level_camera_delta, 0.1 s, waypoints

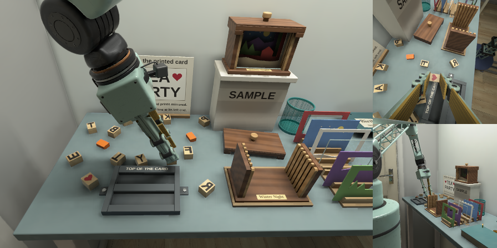R -28 382 403, 39 91 11, 20 3 -98, 33. Camera 471, 3 60 80, 100 -5 0

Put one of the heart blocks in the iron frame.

R495509464498519500467
